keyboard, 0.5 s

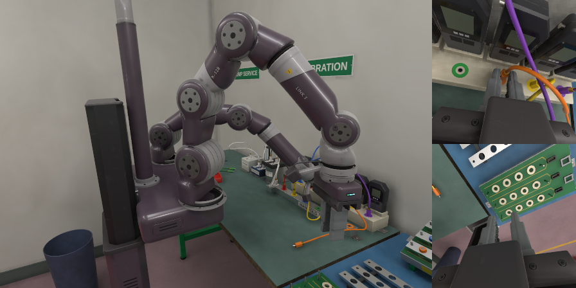R 236 327 476, 0 100 1, 13 1 -99, 23. L 447 457 907, 73 64 22, 41 -16 -90, 13. Base. Camera 533, -1 25 97, 100 5 0

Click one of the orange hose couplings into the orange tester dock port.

R> a1 L> a2 f18 w1 j2 x13
